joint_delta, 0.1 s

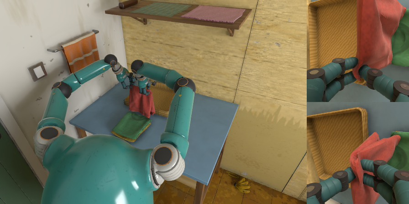R joints 129 37 -87 74 -94 80 80, 641 -5 1021, 44 -4 -90, -87 22 -44, 2, tips 0 -9 143, 12 10 145, -12 10 145. L joints 108 53 -60 75 -94 77 -150, 679 110 1019, 37 -29 -88, -87 22 -44, 0, tips 0 9 144, 12 -7 146, -12 -8 145. Torso joints 413. Base. Camera -363 -314 1718, 77 21 -60, 24 -97 -4

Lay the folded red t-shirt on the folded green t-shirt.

R494495499481498494486498t500527483i500478489m500478489 L499489499479497491483500t500489494i500509496m500507497
